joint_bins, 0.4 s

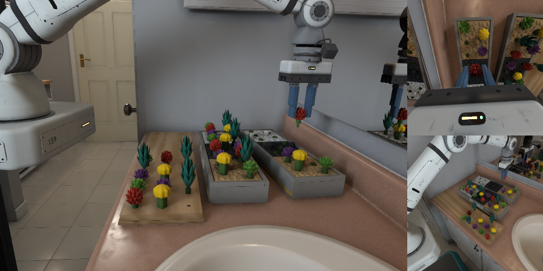R joints -5 53 61 0 66 76, 750 62 169, -1 0 -100, -95 -32 1, 30. Torso joints 554. Base. Camera 577 -630 302, -8 96 -28, 100 9 2

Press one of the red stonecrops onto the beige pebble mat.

127 152 108 130 124 136 2 128 128 128 128
